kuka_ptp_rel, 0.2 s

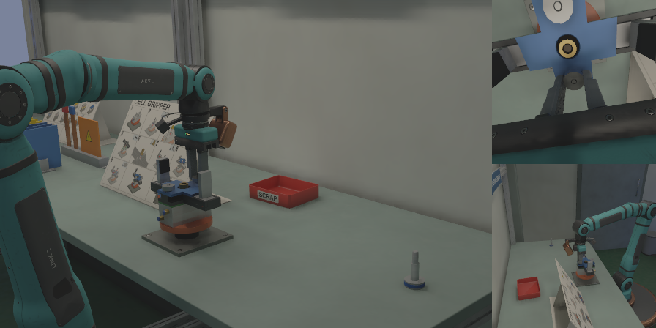R joints -17 -17 117 0 81 14, 458 121 150, 0 0 -100, -5 100 0, 27. Camera -416 -1111 584, 62 74 -26, 76 -65 -4

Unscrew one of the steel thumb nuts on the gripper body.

PTP_REL {A1 -0.13, A2 0.04, A3 -0.04, A4 -0.10, A5 0.00, A6 -23.01}
GRIP(0.0)
